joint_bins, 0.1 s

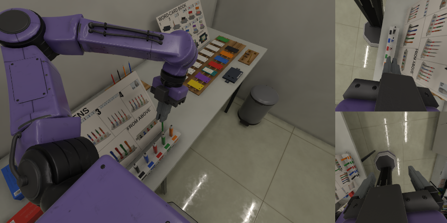R joints 170 40 42 113 -2 -107 80, 380 -188 416, 0 0 -100, 0 -100 0, 94. L joints 134 60 53 124 -15 -116 -90, 333 229 247, -39 1 -92, 5 100 -1, 4. Torso joints 767. Base. Head 36 54. Camera 109 43 673, 47 35 -81, 59 -81 0

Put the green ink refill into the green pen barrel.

128 128 128 128 128 128 128 255 127 128 128 128 126 129 127 0 128 128 128 128 128 128
